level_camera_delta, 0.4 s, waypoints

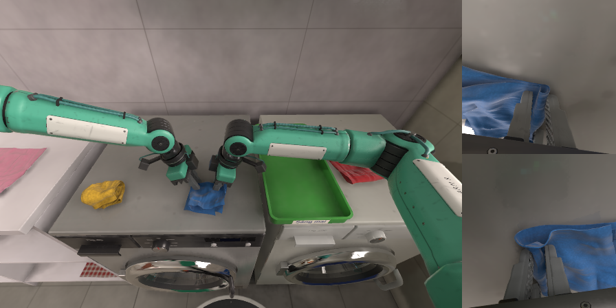R -45 494 357, -31 95 2, -2 2 -100, 14. L -112 494 360, 32 95 -1, 1 1 100, 15. Base. Head 0 45. Camera 511, 0 71 71, 100 0 0

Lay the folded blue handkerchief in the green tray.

R500507488499500500493 L499507487500500501492 B500500500
